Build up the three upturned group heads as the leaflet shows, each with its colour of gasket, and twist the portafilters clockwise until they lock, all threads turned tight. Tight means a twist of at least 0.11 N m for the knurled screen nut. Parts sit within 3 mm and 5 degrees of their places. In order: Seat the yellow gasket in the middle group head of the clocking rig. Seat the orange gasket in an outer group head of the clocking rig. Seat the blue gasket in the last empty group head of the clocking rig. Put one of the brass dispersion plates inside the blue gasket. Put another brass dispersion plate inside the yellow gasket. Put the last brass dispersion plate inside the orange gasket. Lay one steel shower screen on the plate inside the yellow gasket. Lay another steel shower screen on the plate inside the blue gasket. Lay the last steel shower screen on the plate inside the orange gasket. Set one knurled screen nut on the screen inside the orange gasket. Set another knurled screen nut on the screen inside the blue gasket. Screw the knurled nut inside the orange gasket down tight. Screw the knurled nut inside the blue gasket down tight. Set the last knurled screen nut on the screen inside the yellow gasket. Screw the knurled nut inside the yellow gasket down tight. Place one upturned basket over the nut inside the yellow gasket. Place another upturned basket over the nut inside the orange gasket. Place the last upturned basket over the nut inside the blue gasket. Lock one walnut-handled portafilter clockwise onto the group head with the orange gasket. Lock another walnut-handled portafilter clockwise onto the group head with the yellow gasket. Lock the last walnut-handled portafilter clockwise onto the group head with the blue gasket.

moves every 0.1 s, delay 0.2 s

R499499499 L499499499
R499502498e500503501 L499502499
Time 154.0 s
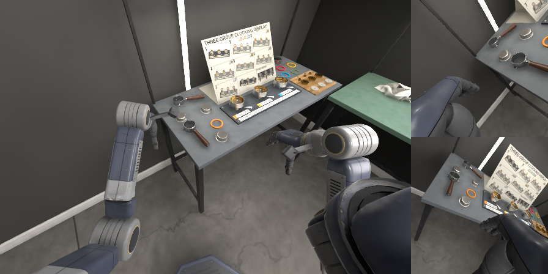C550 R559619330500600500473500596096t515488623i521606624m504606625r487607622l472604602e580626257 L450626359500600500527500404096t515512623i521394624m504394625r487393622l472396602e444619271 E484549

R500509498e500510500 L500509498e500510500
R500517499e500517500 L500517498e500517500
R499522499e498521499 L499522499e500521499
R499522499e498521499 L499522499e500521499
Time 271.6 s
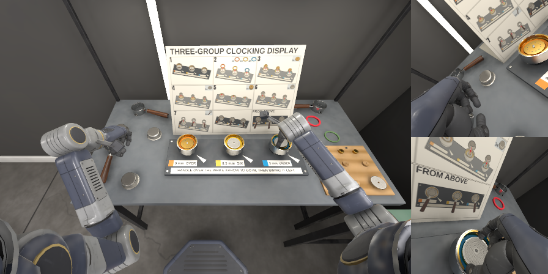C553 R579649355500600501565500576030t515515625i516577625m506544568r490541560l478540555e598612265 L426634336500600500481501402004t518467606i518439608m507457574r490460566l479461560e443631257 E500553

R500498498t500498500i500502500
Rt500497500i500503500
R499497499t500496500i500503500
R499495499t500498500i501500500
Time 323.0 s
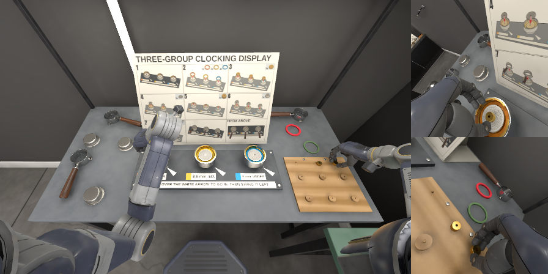C553 R634657336501600500466500594011t515533624i524559625m506559625r491541557l478541551e611603243 L449640341500600500590500456030t515476625i524431625m506431625r490460566l479461560e451629265 E500553

R475468500500498500500t501513496i498493498m500494498r500501499
R464470500500498500500
R456477501500497500500t501515495i498491497m500493497r500502499
R451484502500497500500t501516495m500492497e498503498
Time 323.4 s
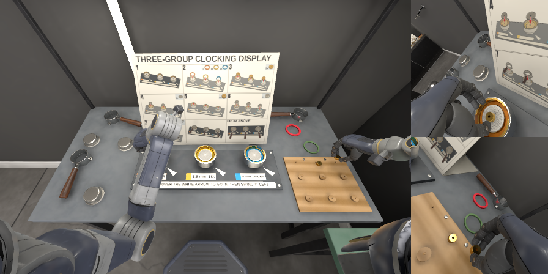C553 R626645336501600500464500593011t515533624i524559625m506559625r490542556l478542551e612601240 L449640341500600500590500456030t515476625i524431625m506431625r490460566l479461560e451629265 E500553

R449491502500497501500e497504499
R448495501500497501500t502516495
R448497501500497500500
R448498501500497500500
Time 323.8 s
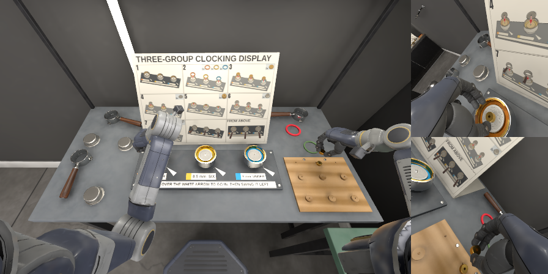C553 R605639337501600500460500592010t514533624i524558625m506558625r490543556l478542551e611603239 L449640341500600500590500456030t515476625i524431625m506431625r490460566l479461560e451629265 E500553

R448499502500498501500e495506510
R447500502500497501500e496505512
R448500501500497500500e495506515
R449500501500497500500e493507518
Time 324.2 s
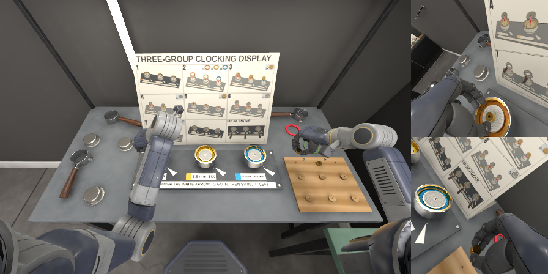C553 R582638338500600500456500590010t515533624i524558625m506558626r490543556l478542551e608606243 L449640341500600500590500456030t515476625i524431625m506431625r490460566l479461560e451629265 E500553

R452501501e492506519
R456502501500498500500
R463503501500498500500
R471504500501498500500
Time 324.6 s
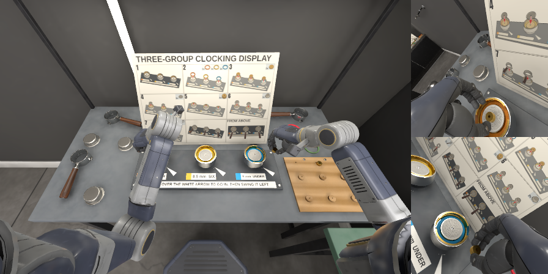C553 R561639339500600500453500588010t515533624i524558625m506558626r490543556l478542551e605609251 L449640341500600500590500456030t515476625i524431625m506431625r490460566l479461560e451629265 E500553

R480506499
R488506499
R494503499
hold
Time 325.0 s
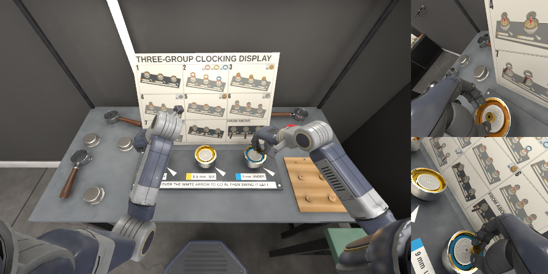C553 R550642340500600500451500587010t515533624i524558625m506558626r490543556l478542551e602612254 L449640341500600500590500456030t515476625i524431625m506431625r490460566l479461560e451629265 E500553

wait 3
R500499499
hold
hold
R500503499499500500500
R500506499
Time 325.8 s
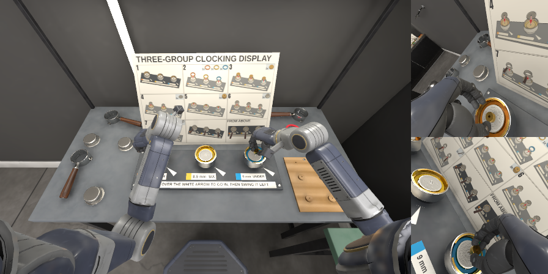C553 R549642340500600500451500587010t515533624i524558625m506558626r490543556l478542551e602612254 L449640341500600500590500456030t515476625i524431625m506431625r490460566l479461560e451629265 E500553

R500507499
R500506499
R499506499
R499505499
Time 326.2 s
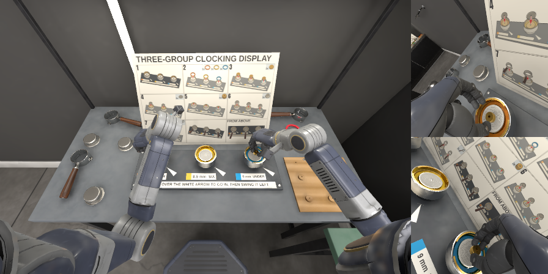C553 R549645340500600499451501587010t515533624i524558625m506558626r490543556l478542551e601613253 L449640341500600500590500456030t515476625i524431625m506431625r490460566l479461560e451629265 E500553

R499503499
R499502499t503515495i498490497m500492496
R500501499
hold
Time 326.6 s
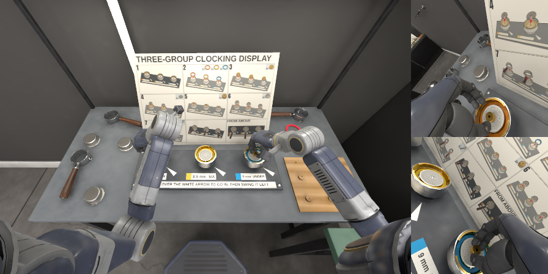C553 R549647340500600499451501587010t515533624i524558625m506558626r490543556l478542551e601613252 L449640341500600500590500456030t515476625i524431625m506431625r490460566l479461560e451629265 E500553

hold
R499500498500502499500 L499505498
R499500498500506499500 L500511497
R499500498500517500500e491508498 L500513497501500499500
R499500499500528500500 L499513499
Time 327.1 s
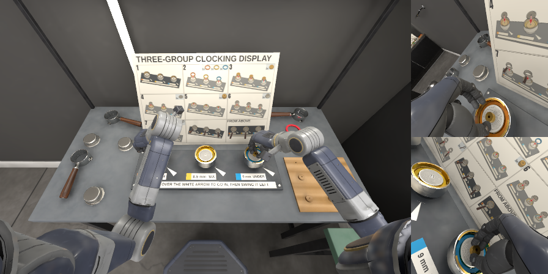C553 R549647340501600500453501588010t515533624i524558625m507558625r490543556l478542551e600614252 L449642340500600500590500456030t515476625i524431625m506431625r490460566l479461560e451630263 E500553

R499500499500537500500 L499511499500500500500
R499500499500543500500 L499507499t500495500i500503500m500504500
R499499499500546500500e467516515 Lt500494500i500504500m500505500
R499499499500546500500 L499501500t500494500m500505500
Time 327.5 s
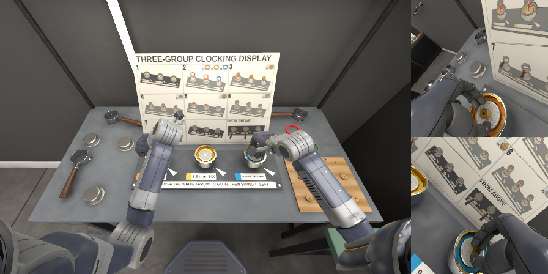C553 R549647340500600500497500600010t515533624i524558625m507558625r490543556l478542551e588622252 L449647340500600500590500456030t515476625i524431625m506431625r490460566l479461560e450630261 E500553

R499500499500545500500e477503532 Lt500495500i500504500m500505500
R498500499500545500500 Lt500500499i500504500m500505500
R498499500500546500500 L500499499t500501500m500505500
R498499500499543500500e481491539 Li500504501m500505500
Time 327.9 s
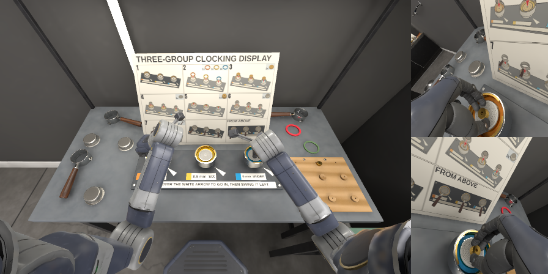C553 R549647340499600500561501579010t515532624i524557625m507558625r490543556l478542551e578625264 L449648340500600500590500456018t515470625i524436625m506438625r490460566l479461560e450630261 E500553

R498499500500526499500 Li500504500m500505500
R498499500500509499500 Li500505500m500500499
L500500498500502500500i500506500
L500500498500506500500t500497499i500501499m500502499
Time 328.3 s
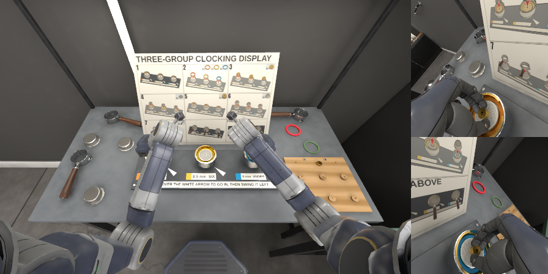C553 R549647340500600500592500540010t514533624i524557625m507559625r490543556l478542551e573622273 L449648340500600500590500456015t515472625i524441626m506442626r490460566l479461560e451630261 E500553

L500500499500517500500t501491498i499504498m500506499r500500499l500500499
Rt505516495i497491496m499492496 L500500499500530499500t501485496i498506497m500508498r500500497l501500497
L500500499500541499500t501482495i498509497m500509496
L500500499500548500500i498510497r500500497
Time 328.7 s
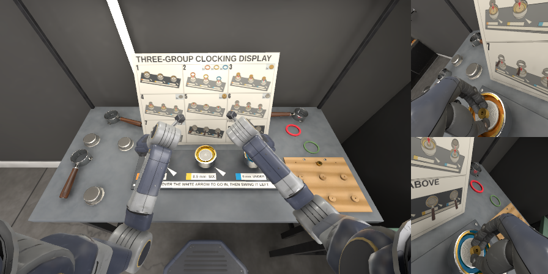C553 R549647340500600499592500540010t514533624i524557625m507559625r490543556l478542551e572622274 L449648340500600500580500440012t515469624i524441625m506443625r490460566l478461559e448632255 E500553

L500499499501551500500r500500497l501500497
L500499498501551499500t500485495
L500500498500551499500i498510496r500500497
L500500498500552500500m499509496r500500497l500500498
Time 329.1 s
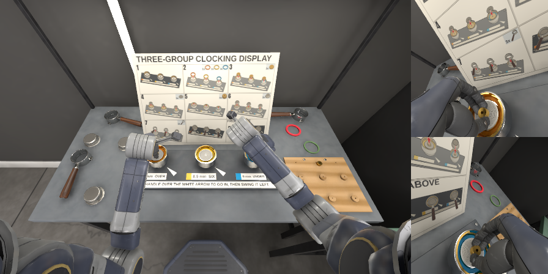C553 R549647340500600499592500540011t515533624i523558625m506558625r490543556l478542551e573622274 L449648340500600499520499402010t516468624i524441626m507444625r490460562l479461556e446633246 E500553

L500499498501552500500
L500499498500552499500t499486495r500499497l500500498
L500499498500552499500
L499499498500552499500
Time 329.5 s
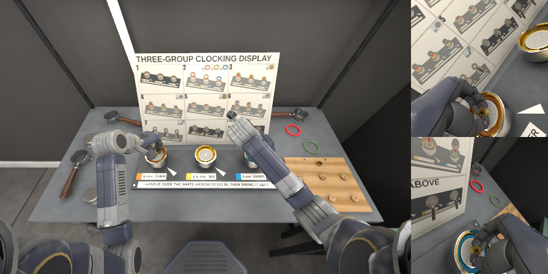C553 R549647340500600499592500540010t515533624i523558625m506558625r490543556l478542551e572622274 L449648340500600500445499416010t516467624i524441625m506443625r490460559l479461553e444632256 E500553

L499499498499552500500i498509497r500499499l500499499
L499499498499548500500
L499499498500530500500
Lr499499499l500499499
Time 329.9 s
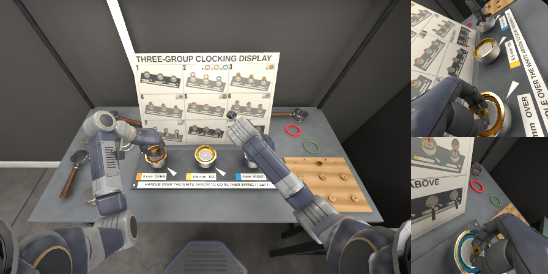C553 R549647340500600499592500540010t515533624i523558625m506558625r490543556l478542551e572622274 L449648340500600500402500480010t516467624i524441625m506444625r490459557l479460552e438626273 E500553

L498499498499501500500
hold
Lr500498499l500499500
Rt503512497i499493498m500495498 Lt499489497i498507498m500507497r500499500
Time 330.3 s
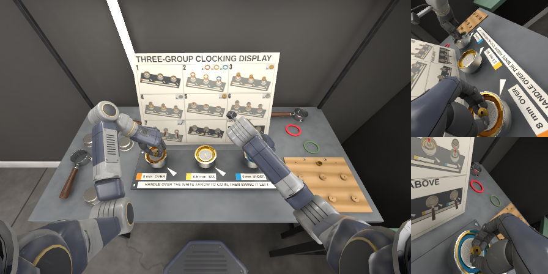C553 R549647340500600499592500540010t515533624i523558625m506558625r490543556l478542551e572622274 L449648340500600500400500497010t516467624i524441625m506443625r490458556l478459551e437625275 E500553

R499499499500499501500t501504499i500497499m500498499 Lt500496499i499502499m500502499
R500500499500497501500t500499500i500501500m500501500 L499499498500497500500t500501500i500499500m500499500r500501500l500501500
R500500500500491500500t500498500i500502500m500502500 L499499498500491500500t500502500i500498500m500498500r500501500
R499500500500484500500t500497500i499504500m500504500 L499499498499484500500t500503500i500497500m500497500
R500500499500470500500t500496500i500504500m500504500e514505477 L499499498499472501500t500504500i500496500m500496500
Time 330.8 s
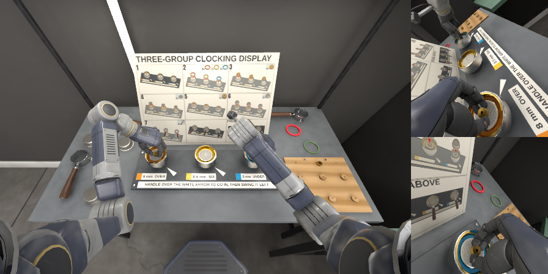C553 R549647340500600499590501543013t515531624i524559625m506559625r490543556l478542551e573623272 L449648340500600500400500494013t516469624i524439626m506442626r490458556l478459551e438625274 E500553

R500500498500457500500t500495500i500506500m500507500r500498503l500499501 L500500498500461501500t500504500i500494499m500492499r500501504l501501504
R500499498500452501500t500498500i500505500r500497504l501498505e519504461 L500500498500457500500m500492499l501501503
R500499499501451501500i500504500m500503500r500499505l500499504e522498466 L500499499500457500500t499501500m500495499r500501507l501501506
R500500499501451500500r500499503l500499503 L500499500500457500500t499501500i499499500
